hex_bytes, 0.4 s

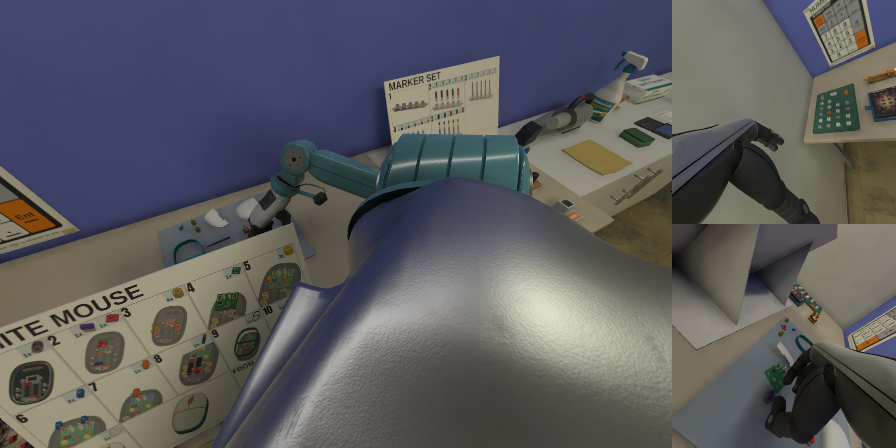R -157 540 394, 0 100 0, -86 0 -51, 11, tips 17 29 106, 18 65 108, 6 43 75. L -487 214 -380, 0 100 0, 93 0 -36, 96, tips 15 12 123, 21 -106 124, 4 -106 125. Base. Head -69 51. Camera 1397, 0 78 63, 100 0 0

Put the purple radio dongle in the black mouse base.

80A82C8C48028018B3E3F800800800800800800800800800800800800800800800000800800800800800800800800800800800800800800
